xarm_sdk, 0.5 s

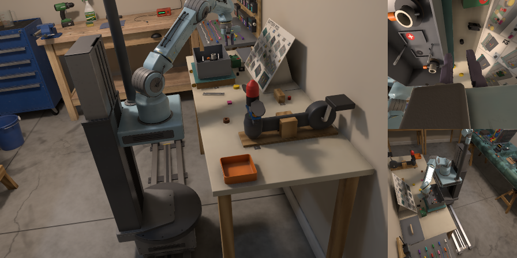R 489 470 989, 2 -8 -100, 98 18 0, 23. Base. Camera 214 -1300 1539, 1 85 -52, 99 -8 -11
arm.set_servo_cartesian([489.2, 470.4, 989.0, 179.9, 4.6, 100.1])
arm.set_gripper_position(274)
base.move(0.0, 0.0, 0.0)

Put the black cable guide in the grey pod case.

arm.set_servo_cartesian([534.3, 452.1, 962.8, 180.1, 7.6, 140.9])
base.move(0.0, -0.2, 0.0)
